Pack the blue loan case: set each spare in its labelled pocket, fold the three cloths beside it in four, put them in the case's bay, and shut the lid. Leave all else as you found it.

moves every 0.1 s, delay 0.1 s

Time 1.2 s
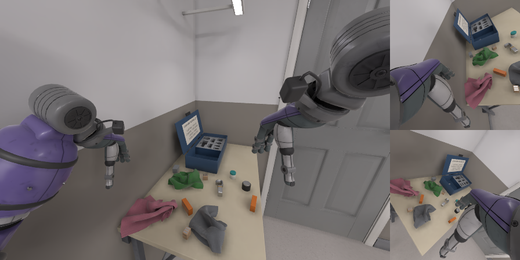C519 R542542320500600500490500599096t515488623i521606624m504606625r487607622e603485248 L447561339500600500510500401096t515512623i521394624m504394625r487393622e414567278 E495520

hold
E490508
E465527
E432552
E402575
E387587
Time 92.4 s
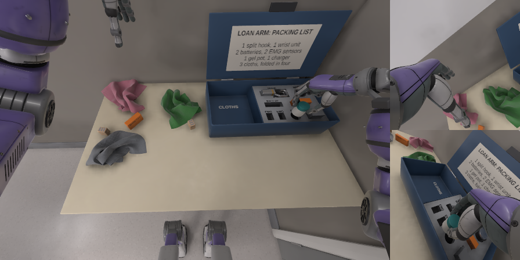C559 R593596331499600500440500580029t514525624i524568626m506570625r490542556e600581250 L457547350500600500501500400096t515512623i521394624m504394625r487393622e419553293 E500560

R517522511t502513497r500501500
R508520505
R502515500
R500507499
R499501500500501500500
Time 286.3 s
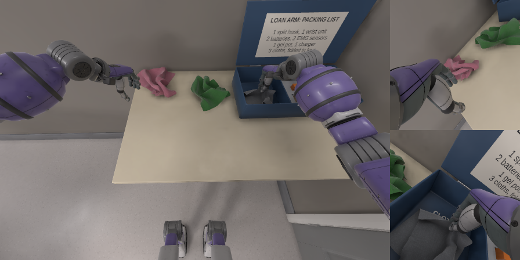C559 R574618373500600502496498600001t513536626i520550625m504553626r487547622e591573275 L440603352500600500466500406050t515486624i521421626m504420626r488420622e390550267 E500560

R500503505501500500500
R500503505
R501504505
R501504504
R500503504501500500500
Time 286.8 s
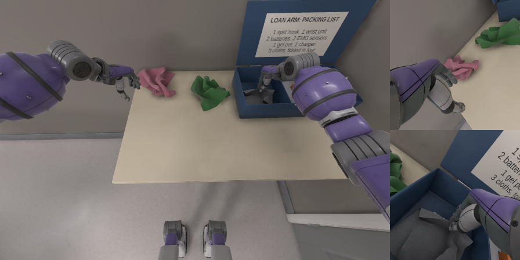C559 R575620376500600503496497600001t513536626i520550625m504553626r487547622e590572277 L440603352500600500466500406050t515486624i521421626m504420626r488420622e390550267 E500560

R500503504
R501504504
R501504504
R500504505501500500500
R500504505
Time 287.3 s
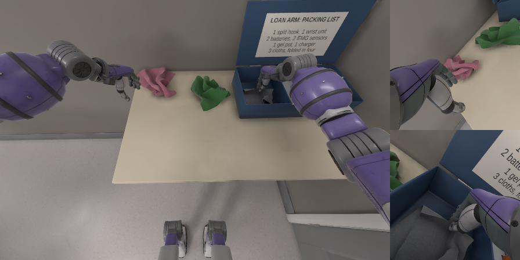C559 R575621378500600504496496600001t513536626i520550625m504553626r487547622e588572279 L440603352500600500467500406050t515486624i521421626m504420626r488420622e390550267 E500560

R500504503
R501503502501500500500
R501502502
hold
hold
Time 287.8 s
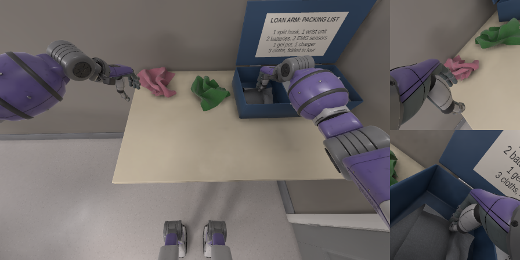C559 R575623380499600505495495600001t514536626i520550625m504553626r487547622e587572279 L440603352500600500466500406050t515486624i521421626m504420626r488420622e390550267 E500560

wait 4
R501501499
hold
hold
hold
R500498499t503523492i500492497m500494497r500501500
R500496497t502509496i501502499m500503498r499510501
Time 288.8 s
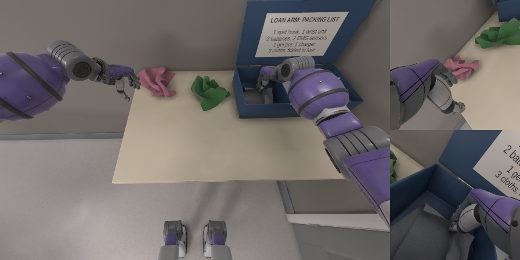C559 R575623379499600505495495600001t514536626i520550625m504553626r487548622e587572279 L440603352500600500466500406050t515486624i521421626m504420626r488420622e390550267 E500560

R500492496t502493498i501514501m500511499r499520500
R499489496t501485499i500516499m501515499r499521500
R499487496t501482500i499519499m501514500r501515500
R499486496t500489500i500512499m500510500r501508499
R500486496t500497500i500506500
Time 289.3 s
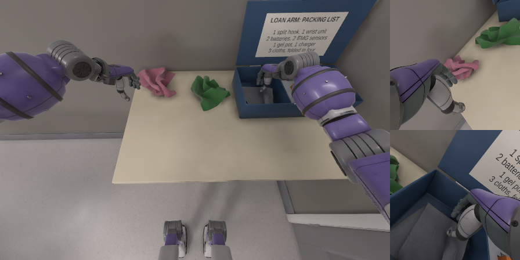C559 R575617377500600505496495600034t515521624i521571625m504570625r487571622e590572277 L440603352500600500466500406050t515486624i521421626m504420626r488420622e390550267 E500560

R499486496
R499486496
R499486495500499500500i500499500
R499487495
R498487495499499500500
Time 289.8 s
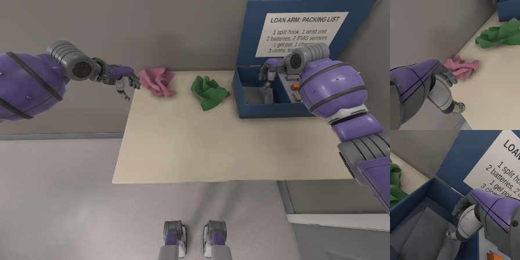C559 R575610375500600506495494600035t515522624i521572625m504572625r487572621e593571276 L440603352500600500466500406050t515486624i521421626m504420626r488420622e390550267 E500560

R498486495500499500500
R499486494500498500500
R499487493
R498487494500499500500
R498487494500499500500
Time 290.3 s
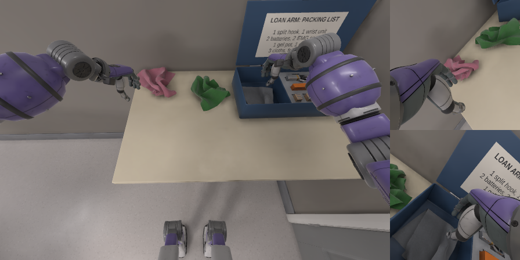C559 R574603372500600505492495600035t515522624i521572625m504572625r487572621e596569274 L440603352500600500466500406050t515486624i521421626m504420626r488420622e390550267 E500560

R498487493500498500500e508494498
R498487493
R498488493500499500500
R498489493499499501500
R498489494499499500500
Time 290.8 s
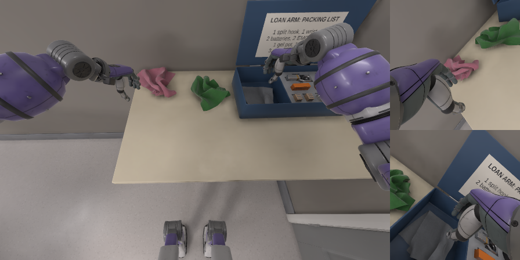C559 R573596368499600505490495599035t515522624i521572625m504572625r487572621e599567273 L440603352500600500466500406050t515486624i521421626m504420626r488420622e390550267 E500560

R499491495500499500500
R499494496500499500500
hold
hold
hold
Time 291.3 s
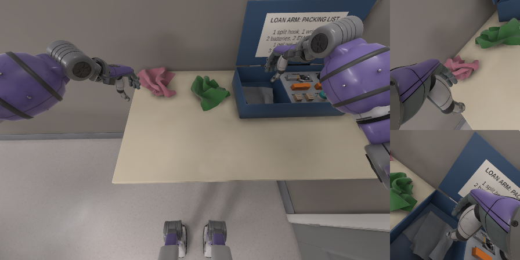C559 R572593366500600505489495599035t515522624i521572625m504572625r487572621e600566272 L440603352500600500466500406050t515486624i521421626m504420626r488420622e390550267 E500560

L507500500500499500500t500495500i500504500m500505500r500505500
L515500499500497500500t500492499i500505499m500503499
R500500500 L524500499500495500500t500498500i500502500m500502500r500502500
L529500498500493500500t500496500i500503500m500502500r500501500
L534501499500493500500t501488498i500508499m500505499
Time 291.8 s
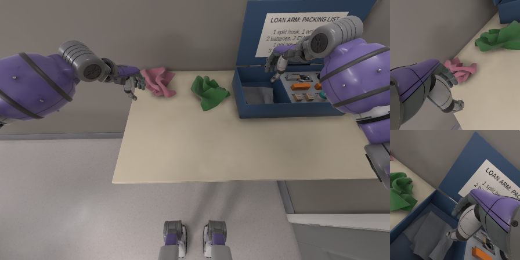C559 R572593366499600505489495599035t515522624i521572625m504572625r487572621e600566272 L449603352500600500473500404041t515481624i521425625m504424625r488424622e394553271 E500560

L536501499500493500500t500498500i500502500m500501500
L537501499500492500500t500503500i500498500m500500501
L536501499500492500500m500499501
L537501499500492500500t500504501e526509519
L537501500500492500500
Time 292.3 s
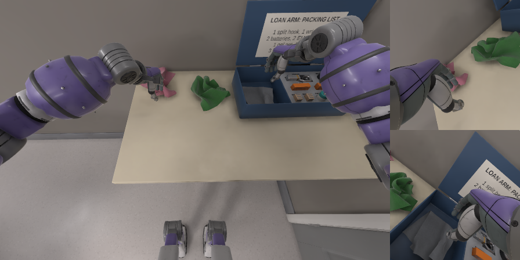C559 R572593366500600505489495599035t515522624i521572625m504572625r487572621e600566272 L469604352500600500487500401039t515480624i521426625m504426626r488425622e406560280 E500560

L535501501500493500500
L535502501500493500500
L537504501500492500500
L538506502500492500500
L537509504500493500500e537506514
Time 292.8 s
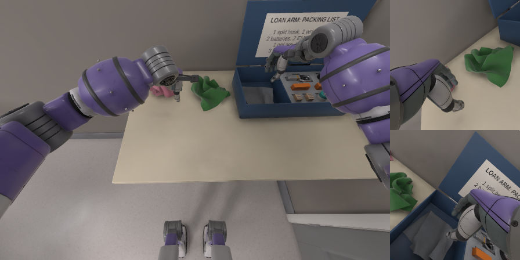C559 R572593366500600505489495599035t515522624i521572625m504572625r487572621e600566272 L488606352500600500502500400040t515481625i521426625m504426626r488425622e424565289 E500560

L538511505500493500500e540504513
L535513506500492500500
L534514507500492500500
L532516507500493500500
L529516508501493500500
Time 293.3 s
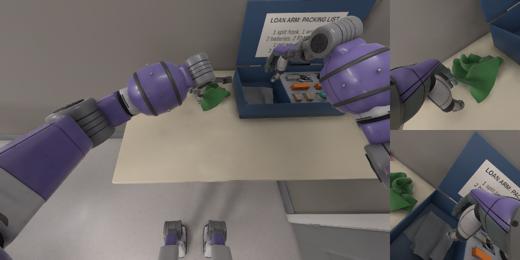C559 R572593366500600505489495599035t515522624i521572625m504572625r487572621e600566272 L507613356500600499516499401040t515481625i521426625m504426626r488425622e445568293 E500560

L524519508501495500500
L519520508501497500500
L514519507500498500500
L510515506
L505508503
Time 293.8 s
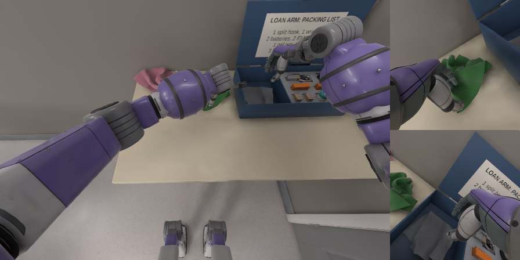C559 R572593366500600505489495599035t515522624i521572625m504572625r487572621e600566272 L517622360500600499522499402040t515481625i521426625m504426626r488425622e459569293 E500560

L501503501
hold
hold
L500503500
L500507500
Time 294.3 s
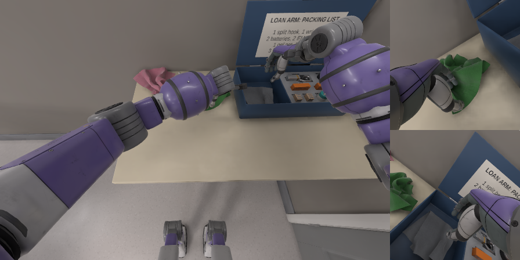C559 R572593366499600505489495599035t515522624i521572625m504572625r487572621e600566272 L517624360500600500522500402040t515481625i521426625m504426626r488425622e460569293 E500560

L500509501
L500508501
L500506500
L500502500
hold
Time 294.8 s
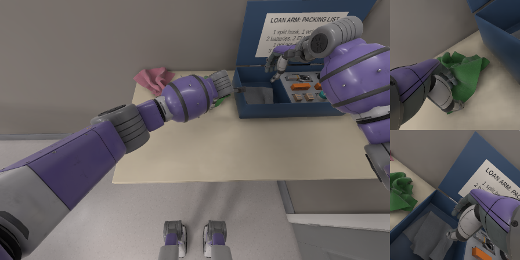C559 R572593366499600505489495599035t515522624i521572625m504572625r487572621e600566272 L517627361500600500522500402040t515481625i521426625m504426626r488425622e461570292 E500560

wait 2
L499501500
L499502500
L500503500
L500504500
L500505499
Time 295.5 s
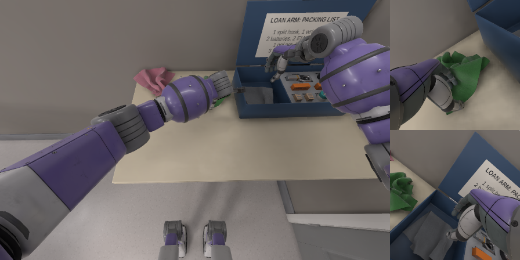C559 R572593366499600505489495599035t515522624i521572625m504572625r487572621e600566272 L517627361500600500522500402039t515481625i521426625m504426625r488425622e461570292 E500560

Li501500500m500499500
L500504499
Li501499500
hold
Lm500499501
Li500499501
Lt500495500i500504501m500504501r500505500
Li500504500
Lt500495500i500506500m500505500r500505500
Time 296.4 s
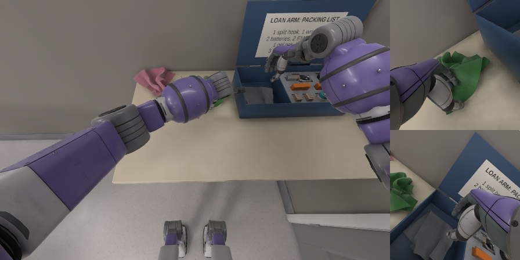C559 R572593366499600505489495599035t515522624i521572625m504572625r487572621e600566272 L517627361500600501522501402034t515477625i521428626m504429626r488428622e461570292 E500560

Lt500495500i500506500m500506500r500505500
Li500505500m500505500r500505500
Lt500495500i500506500m500505500r500505500
Lt500495500i500506500m500505500r500505500
Lt500495500i500506500m500505500r500505500
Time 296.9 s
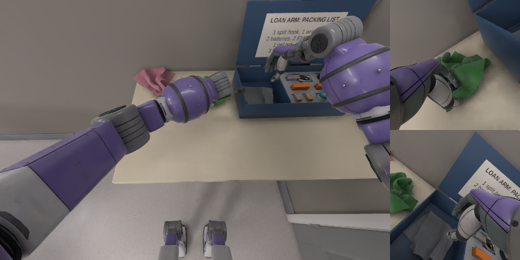C559 R572593366499600505489495599035t515522624i521572625m504572625r487572621e600566272 L517627361500600501522501402020t515471625i521435626m504436625r488436622e461570292 E500560

Lt500495500i500506500m500505500r500505500
Lt500495500i500506500m500505500r500505500
Lt500495500i500506500m500505500r500505500
L500504499t500494500i500506500m500505500r500505500
Lt500494500i500506500m500505500r500505500
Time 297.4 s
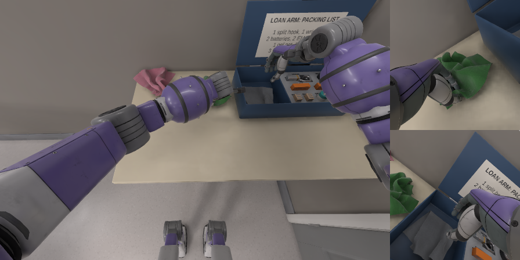C559 R572593366499600505489495599035t515522624i521572625m504572625r487572621e600566272 L517627361500600500522500402006t515465625i521444626m504444625r488443622e461570292 E500560

Lt500493500i500506500m500505500r500505500
L499504499t500492499i500507499m500506500r500505500
Lt500495498m500507499r500505500
Lt500494498i499505499m500505499r500505500
Lt500486496i499507497m500503498
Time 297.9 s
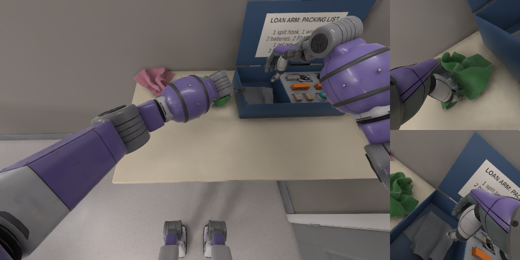C559 R572593366499600505489495599035t515522624i521572625m504572625r487572621e600566272 L517627361500600500521500402001t515466626i522448626m504450626r488451622e461570292 E500560

Lt501479493i499510496m501503497
Lt502474491i499513495m501505497
L499503500i498513495
hold
L499504500
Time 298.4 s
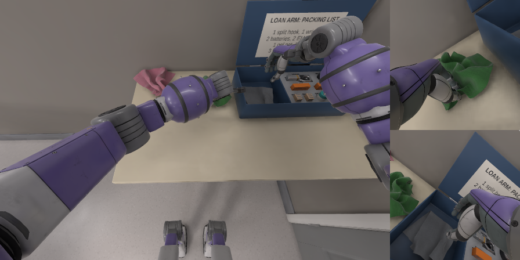C559 R572593366499600505489495599035t515522624i521572625m504572625r487572621e600566272 L517627361500600500521500402000t515463625i521448626m504448626r488452622e461570292 E500560

Lt502477492
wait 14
L499497500
L497494498
L495488498
L494484496500501500500
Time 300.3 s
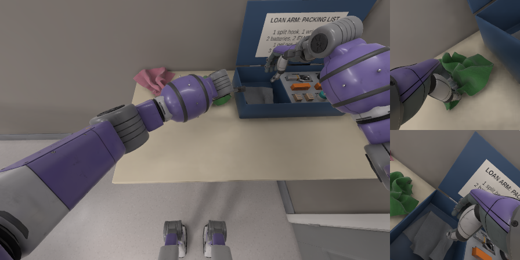C559 R572593366499600505489495599035t515522624i521572625m504572625r487572621e600566272 L516625360500600500522500402000t515462626i521448626m504448626r488452622e459570292 E500560

L493483495
L491486495500501501500
L489488494500502501500
L488489493500502500500
L487490492500502500500
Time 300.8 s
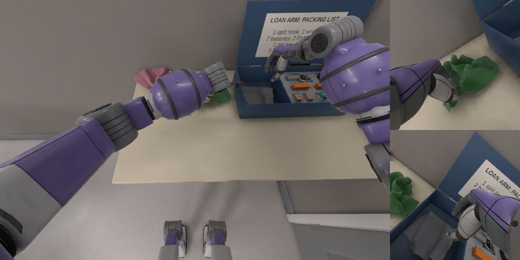C559 R572593366499600505489495599035t515522624i521572625m504572625r487572621e600566272 L511617357499600500519500402000t515462626i521448626m504448626r488452622e451570292 E500560

L486490492500502500500
L485492491
L484492491499502500500e479498499
L483493490e478497498
L482493490500502500500
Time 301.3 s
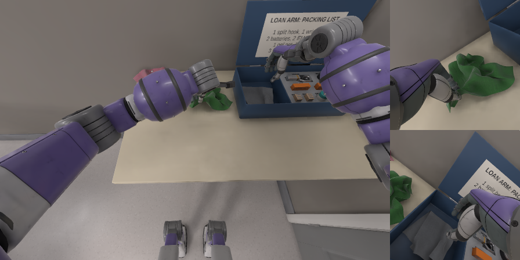C559 R572593366499600505489495599035t515522624i521572625m504572625r487572621e600566272 L504612353500600500516500401000t515462626i521448626m504448626r488452622e440570291 E500560

L481494488500502500500
L479494488
L478495488500502500500
L477496487
L478498487499502500500
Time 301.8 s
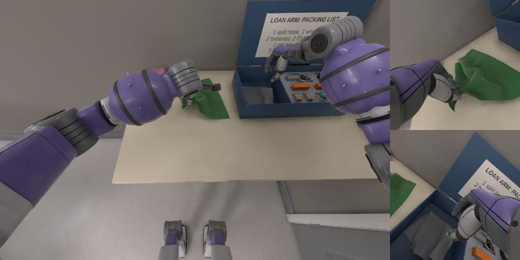C559 R572593366499600505489495599035t515522624i521572625m504572625r487572621e600566272 L493609346500600501512501401000t515462626i521448626m504448626r488452622e427570286 E500560

L479498488
L482499489
L486500492500501500500
L493500496e491496498
hold
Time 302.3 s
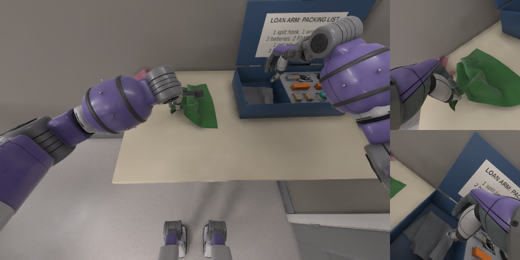C559 R572593366499600505489495599035t515522624i521572625m504572625r487572621e600566272 L483609340500600500510500400000t515462626i521448626m504448626r488453622e418570282 E500560

hold
hold
hold
R495500495t500498500i500503500m500502500r500503500 L498501499
R489500491500499500500 L496503499500501500500
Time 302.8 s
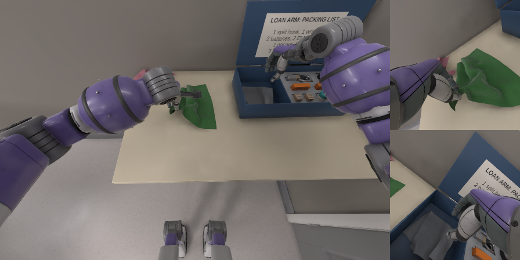C559 R571593365499600505489495599036t515521624i521572625m504573625r487573621e601567272 L483609340500600500510500400000t515462626i521448626m504448626r488453622e418569282 E500560

R482500486t500498500i500502500r500502500 L493505499500502500500
R477500483500499500500 L492506498500503500500
R474500481500499500500 L491506497500503500500
R472500481 L491506497500503500500
R470500480500499500500 L491507497500503500500
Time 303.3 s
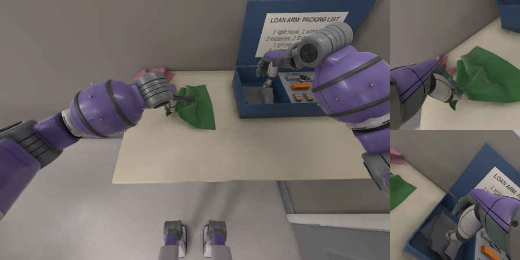C559 R559593356500600505487495599039t515520624i521574625m504574625r487575621e600570269 L479612339500600500505500400000t515462626i521448626m504448626r488453622e413569279 E500560

R470500482500498500500 L491507498500503500500
R470501483 L492506498500503500500
R470502483498499500500 L492506498500503500500
R469504484 L492507497
R467507485498500500500 L491507497500502500500
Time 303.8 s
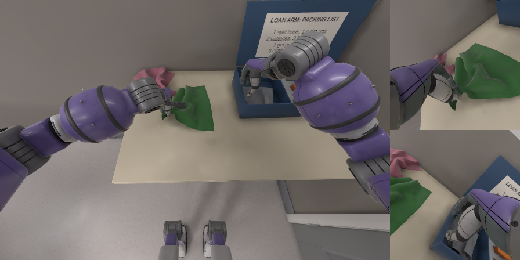C559 R543594347500600504485496599039t515520624i521574625m504574625r487575621e595574270 L474615338500600500500500400000t515462626i521448626m504448626r488452622e408569275 E500560

R466511485498500500500 L492506498500503500500
R467512486498500500500 L492506498
R469515487498500500500 L493506498500502500500
R471517488498500500500 L495504498500503500500
R477517491 L497503499
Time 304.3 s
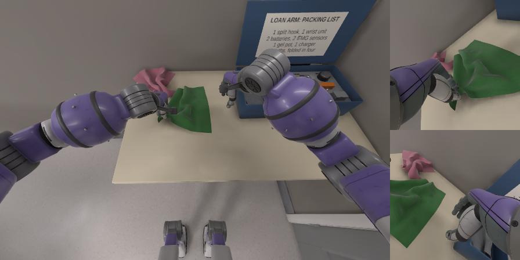C559 R526601339500600501486499599039t515520624i521574625m504574625r487575621e585581271 L471618337500600500495500400000t515462626i521448626m504448626r488452622e405568272 E500560

R482517492499501500500 L498502500500501500500
R484520493499502500500 L499501500
R485522494500502500500e491508496 L499501500
R488524495500502500500e493507494 L499501500
R491522496500502500500
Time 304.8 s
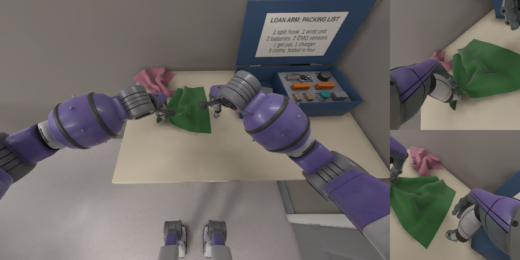C559 R518612336500600500489500599039t515520624i521574625m504574625r487575621e579586269 L470619336500600500494500400000t515462626i521448626m504448626r488452622e404568271 E500560

R494519497
R497514499500501500500
R499508500
R499503500
hold
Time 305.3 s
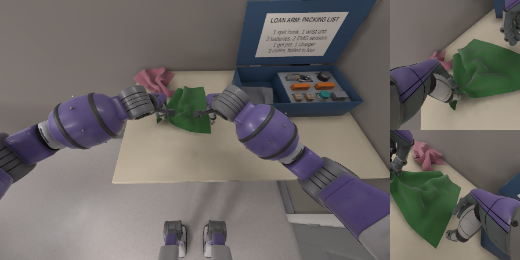C559 R516618335500600500490500600039t515520624i521574625m504574625r487575621e578588267 L470619337500600500494500400000t515462626i521448626m504448626r488452622e404568271 E500560

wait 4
R500499501
hold
hold
hold
R497502498500501500500 L499500500500502500500
R493504495 L499500499500503500500
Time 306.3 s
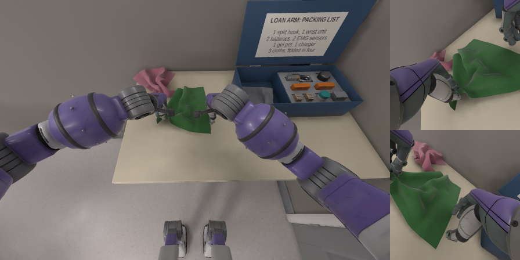C559 R516618335500600500491500600039t515520624i521574625m504574625r487575621e577588267 L470619337500600500493500400000t515462626i521448626m504448626r488452622e404568271 E500560

R489506492500501500500 L500500499500505500500
R488507492 L500500500500506500500
R489509492500502500500 L500500500500507500500
R491510493500502500500 L500500500500508500500
R494509496 L500500500500506500500
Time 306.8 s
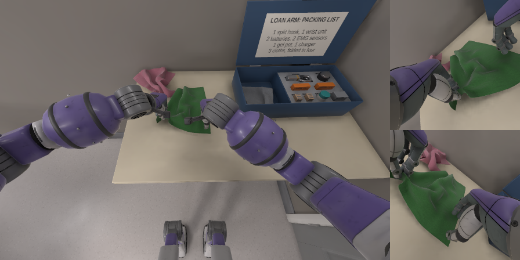C559 R510622331500600500493500600039t515520624i521574625m504574625r487575621e573591265 L470619336499600500482500402000t515462626i521448626m504448626r488453622e402566271 E500560

R496508498 L499500500500504500500
R498509499
R499508499 L500500500500501500500
R499506499500501500500 L500500500500501500500
R500504500
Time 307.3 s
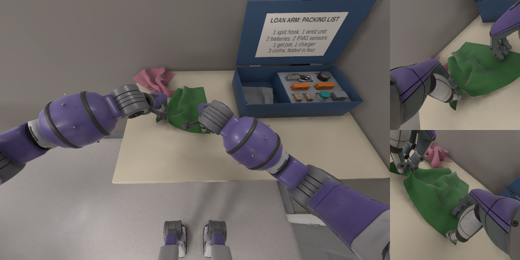C559 R509626330500600500494500600039t515520624i521574625m504574625r487575621e572592263 L470619336499600500478500403000t515462626i521448626m504448626r488453622e401566270 E500560

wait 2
R500500500
hold
R500501500
R500502500
R500503500
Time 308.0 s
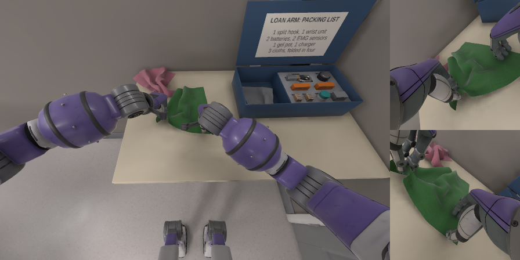C559 R509627330500600500494500600039t515520624i521574625m504574625r487575621e572592263 L470619336499600500477500403000t515462626i521448626m504448626r488453622e401566270 E500560

R500503500
R500505500
hold
R500504500
hold
Rm500501501
R501504499
hold
Rt501503500i500498500m500498500r500498500
Rt501505500i500496500m500495500r500495500
Ri500496500
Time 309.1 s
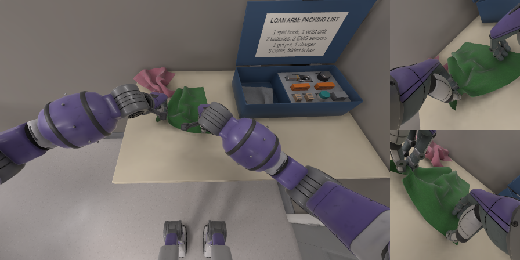C559 R509627331500600500494500600039t515519624i521573625m504573625r487574621e572592263 L470619336499600500477500403000t515462626i521448626m504448626r488453622e401566270 E500560

Rt500505500i500496500m500495500r500495500
R500503500t500505500i500496500m500495500r500495500
Ri500496500
Rt500505500i500496500m500496500r500496500
Rt501505500i500496500m500496500r500496500
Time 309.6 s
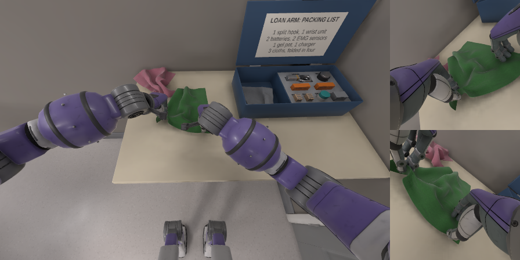C559 R509627331500600500494500600027t514523624i521567625m504565625r487566621e571592263 L470619336499600500477500403000t515462626i521448626m504448626r488453622e401566270 E500560

R501504500t501505500i500496500m500496500r500496500
Rt501506500i500496500m500495500r500495500
Rt500506500i500496500m500495500r500495500
R501503500t500506500i500495500m500495500r500495500
Rt500506500i500495500m500495500r500495500
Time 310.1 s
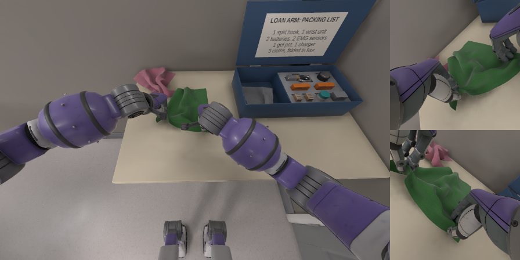C559 R509627331500600500494500600016t515529625i521561625m504559625r487559621e571592263 L470619336499600500477500403000t515462626i521448626m504448626r488453622e401566270 E500560

Rt500506500i500495500m500495500r500495500
Rt500507500i500495500m500495500r500495500
R500504500t500507500i500495500m500494500r500495500
Rt500507500i500495500m500494500r500495500
Rt501507499i500495499m500494499r500495500
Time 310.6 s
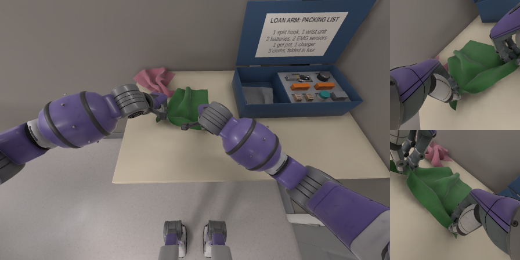C559 R509627331500600500494500600001t514536625i521553626m504551626r487552622e571592263 L470619336499600500477500403000t515462626i521448626m504448626r488453622e401566270 E500560

R501504500t501504499i500494499m500496499r500496500
Rt501509498i500496499
R501503499t502516495i499493497m501496497
Rt503523492i499489496m501494497
R501504500t503524491i499488495m501493496
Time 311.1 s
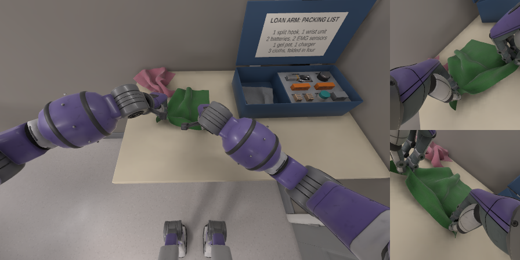C559 R509627331500600500494500600000t514537626i521552626m504551626r487547622e571592263 L470619336499600500477500403000t515462626i521448626m504448626r488453622e401566270 E500560

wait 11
R501503500
hold
hold
R500504500
hold
hold
R501501500 L500500500
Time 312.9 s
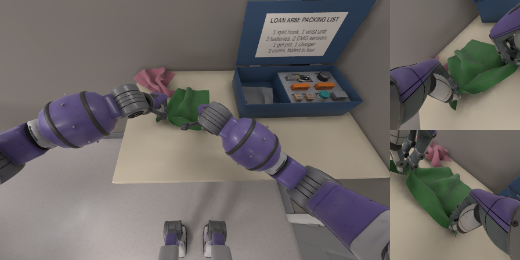C559 R509627331500600500494500600000t514537626i523551626m503551626r487547622e571592263 L470619336499600500477500403000t515462626i521448626m504448626r488453622e401566270 E500560

R501499500 L499499499
R502494501501499500500 L498497498501499500500
R502489501502499500500 L498495498
R502485502502500500500 L498492498501499499500
R502484502502500500500 L497490499502498499500
